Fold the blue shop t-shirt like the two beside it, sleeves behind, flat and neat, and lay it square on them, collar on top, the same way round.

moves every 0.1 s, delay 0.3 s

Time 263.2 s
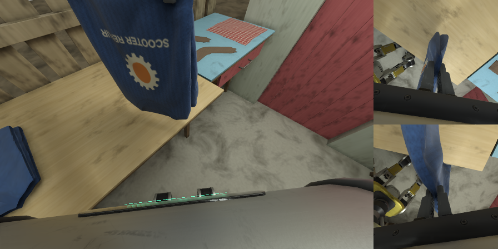C557 R493515322500600500529500596009e559480300 L444515340500600499528501596008e409484281 E494557

R510496498500495500500 L506497489500495500500
R509497498500495500500 L506497489500495500500
R509497499500495500500e508496496 L505497488500496500500
R508498499500495500500e507494494 L505498489500496500500
R508498498500495500500e507495494 L505499489500495500500
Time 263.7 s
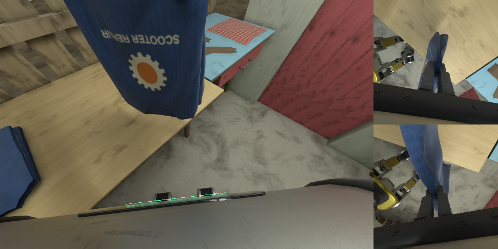C557 R499513322500600500519500598009e563480299 L447513334501600500518500598008e407482278 E494557

R508498498500496500500 L505499489500496500500
R508498498500496500500 L504498490500496500500
R507499498500496500500 L504498491499496500500
R507500499500497500500 L504499491499497500500
R506500499500497500500 L504500491500497500500
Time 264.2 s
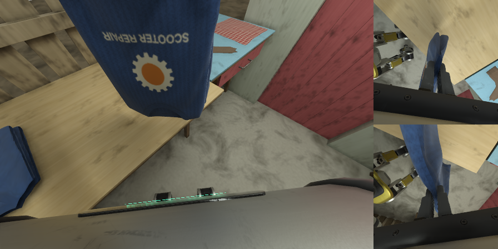C557 R503512321500600500511500599009e567478297 L450513328500600500511500599008e405480275 E494557

R506499499500497500500 L504500492500497500500
R505499499500497500500 L504499493500497500500
R505500499 L503499494
R503500499499498499500 L502500496500499500500
hold
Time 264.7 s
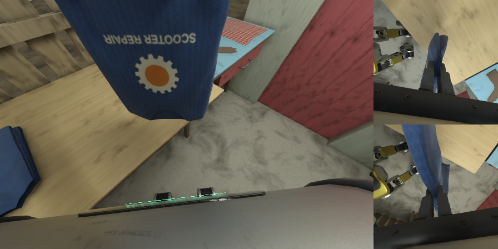C557 R506511320500600500505500600009e571479296 L452512323500600499505501600008e405479273 E494557

R500500500500500500500
hold
hold
hold
hold
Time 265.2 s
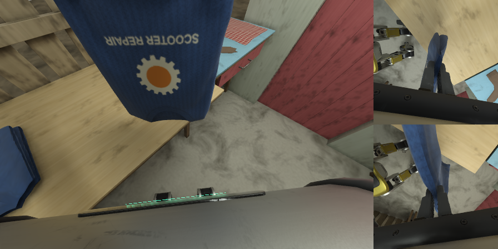C557 R507512320501600500504500600009e571479296 L452512322500600499505501600008e404479273 E494557

hold
L500500499
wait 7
B500500501
B500500506
B500500512
B500500519
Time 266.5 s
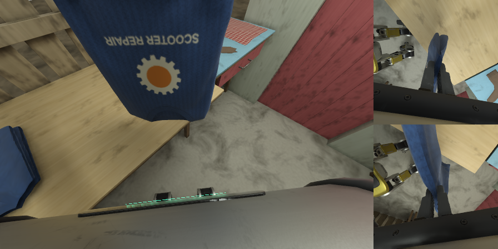C557 R507512320501600500504500600009e571479296 L452512322500600499505501600008e404479273 E494557

B500500525
R499500500 L499500500 B500500531
B500500536
L499500499500499500500 B500500542
B500500548
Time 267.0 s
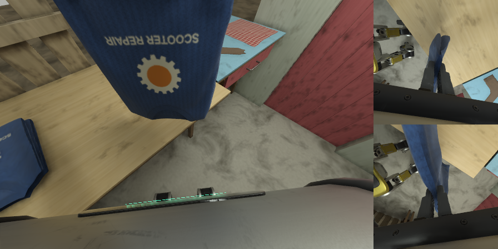C557 R507512320501600500504500600008e571479296 L452512322500600499505501600008e404479273 E494557

B500500553
R499499500500499500500 B500500558
B500500563
L499499500 B500500567
B500500570
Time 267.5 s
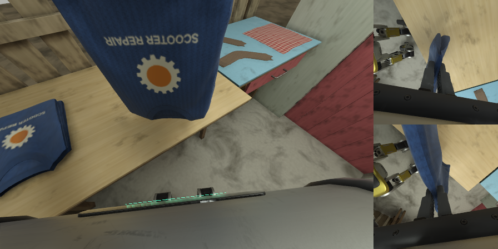C557 R507512320501600500504500600008e571479296 L452512322500600499504501600008e404479272 E494557

B500500574
B500500577
B500500579
B500500581
B500500583
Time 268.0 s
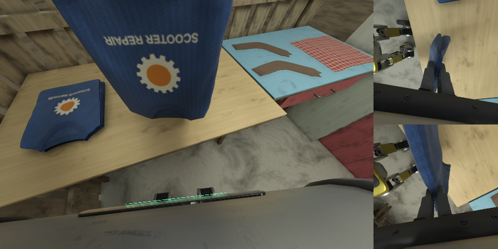C557 R507511320501600500504500600008e571479296 L452512322500600499504501600008e404479272 E494557

B500500585
B500500585
B500500585
B500500585
B500500584
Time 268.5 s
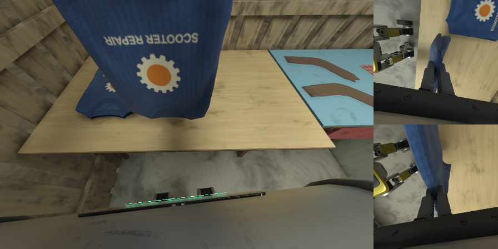C557 R507511320501600500504500600008e571479296 L452512322500600499504501600008e404479272 E494557

B500500583
B500500581
B500500579
B500500576
B500500573
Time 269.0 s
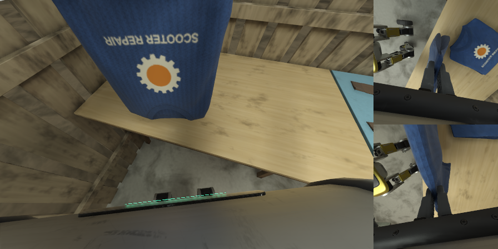C557 R507511320501600500504500600008e571479296 L452512322500600499504501600008e404479272 E494557

B500500570
B500500566
B500500561
B500500557
B500500552
